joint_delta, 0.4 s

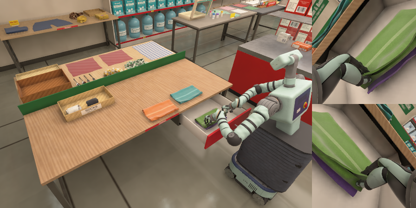R joints 74 7 -77 89 56 -114 133, 447 120 628, -4 0 -100, 100 -1 -4, 3, tips 13 26 105, 18 41 105, 3 43 105. L joints 9 64 -15 122 48 -67 64, 449 338 629, -4 0 -100, -100 1 4, 2, tips 12 -27 105, 18 -41 105, 2 -40 105. Torso joints 110. Base. Camera -214 1388 1814, 62 -45 -64, -59 -81 0

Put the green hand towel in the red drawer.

R498500502492524516489497t503526490i498485493m501492496 L509507487492532483499498t503474490i497515492m502507496 B500500500
